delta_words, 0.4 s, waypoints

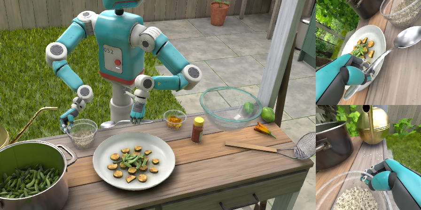R -286 855 1034, 19 56 -80, -98 17 -11, 0, tips 10 27 81, 14 33 83, 1 32 82, -8 29 80, -18 30 72. L -42 840 1084, -5 99 12, 20 -11 97, 0, tips 8 -30 79, 13 -27 75, 5 -22 51, -5 -23 67, -13 -25 36. Camera 919, 3 57 82, 100 -6 0

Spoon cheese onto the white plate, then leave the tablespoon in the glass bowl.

R right 0t506533474i497473479m502493496r501496498l500500500 L left 18 up 44 near 28 tipnear 2 cw 25 tipright 5t507479488i498513488m501500507r503507489l500500500
